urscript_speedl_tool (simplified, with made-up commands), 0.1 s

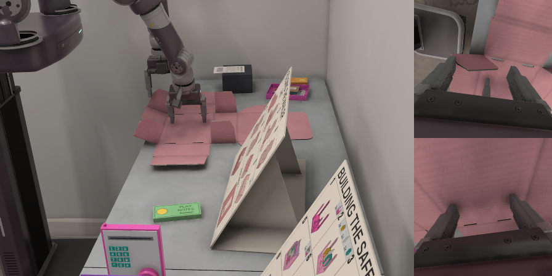R -96 648 1568, 2 95 32, -100 0 6, 93. L -171 585 1650, 0 100 1, 100 0 -4, 94. Base. Camera 666, -2 42 91, 100 5 0

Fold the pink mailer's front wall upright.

right: speedl(in_tool([0.000, 0.000, 0.000, 0.00, 0.00, 0.00]), a=5)
right: rq_move(1)
left: speedl(in_tool([-0.015, 0.194, -0.064, 0.11, -0.09, 0.03]), a=5)
left: rq_move(0)
set_base([0.000, 0.000, 0.00])
